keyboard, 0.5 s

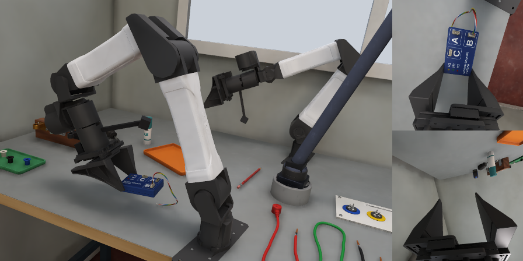R 74 271 1145, -88 42 23, -27 -3 -96, 75. L -119 347 650, 41 91 -8, -33 7 -94, 55. Camera 409, 3 31 95, 99 -10 0

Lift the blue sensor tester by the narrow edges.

R> a50 r40 s78 i2 q16 l6 L> d30 r22 w44 i2 q16 l9 x10
